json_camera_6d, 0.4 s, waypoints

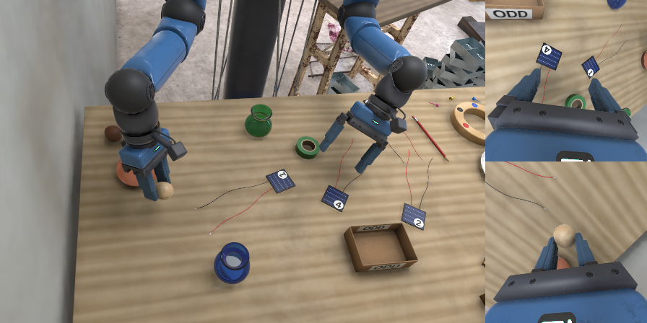R -177 52 739, 5 76 65, -42 60 -68, 36. L 235 -12 838, -51 78 37, -86 -48 -18, 94. Base. Camera 719, 13 -59 -80
{"right": {"position": [-0.177, 0.052, 0.739], "rotation": [0.906, 0.240, -0.348, -0.420, 0.602, -0.679], "gripper": 0.036}, "left": {"position": [0.235, -0.012, 0.838], "rotation": [-0.042, 0.408, -0.912, -0.859, -0.481, -0.175], "gripper": 0.094}, "base": [0.000, 0.000, 0.000]}

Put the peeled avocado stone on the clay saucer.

{"right": {"position": [-0.222, 0.000, 0.780], "rotation": [0.652, 0.388, -0.651, -0.754, 0.425, -0.501], "gripper": 0.030}, "left": {"position": [0.235, -0.012, 0.838], "rotation": [-0.042, 0.408, -0.912, -0.859, -0.480, -0.175], "gripper": 0.094}, "base": [0.000, 0.000, 0.000]}
